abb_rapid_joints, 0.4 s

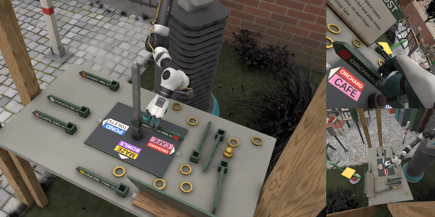R joints 24 32 72 -10 -71 48, 504 -587 123, -5 -21 -98, 57 -81 15, 6, tips 19 43 122, 24 64 124, 5 63 128, -10 40 66, -21 39 60. Torso joints 344. Base. Camera 1236 -1086 1187, -55 40 -73, 55 83 4
MoveAbsJ [24.3,31.7,71.9,-9.8,-70.6,47.6], vmax, fine, tool0;
g_MoveTo 5.6;
Set_thumb [19.5,43.3,122.2];
Set_index [23.8,64.5,124.2];
Set_middle [4.7,63.1,128.1];
Set_ring [-9.7,40.3,65.9];
Set_little [-21.4,38.9,59.6];
Set_torso [343.6];
Set_base [0.0,0.0,0.0];

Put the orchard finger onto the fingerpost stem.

MoveAbsJ [25.2,28.7,63.7,-15.0,-64.7,49.3], vmax, fine, tool0;
g_MoveTo 0.0;
Set_thumb [20.6,68.4,108.8];
Set_index [21.7,49.6,118.7];
Set_middle [4.9,52.2,123.9];
Set_ring [-9.8,40.3,65.2];
Set_little [-20.9,38.8,58.9];
